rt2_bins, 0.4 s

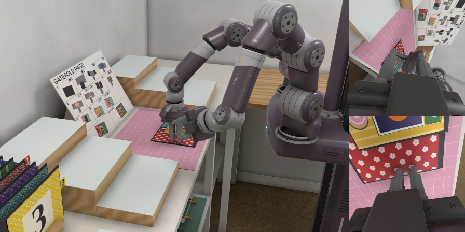R 477 55 25, -6 0 -100, -100 4 6, 16. L 416 276 176, 71 -50 -50, 41 -29 86, 40. Base. Camera 190 1340 713, 21 -89 -41, -97 -23 2

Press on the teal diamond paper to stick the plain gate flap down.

0 126 82 134 128 128 128 211 128 128 128 128 128 128 146 128 128 128
